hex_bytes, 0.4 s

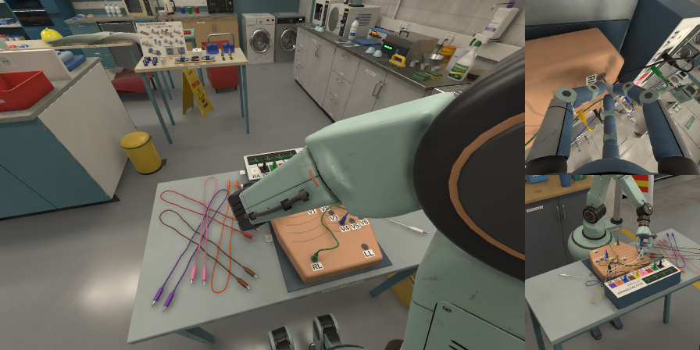R 57 487 393, 32 66 67, 8 -73 68, 11, tips 0 -20 147, 10 3 146, -11 0 145. Base. Head -13 46. Camera 587, 0 72 70, 100 0 0

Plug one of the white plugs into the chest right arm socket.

7E67F1842800800800FF1800800800800800800800800800800800800800800
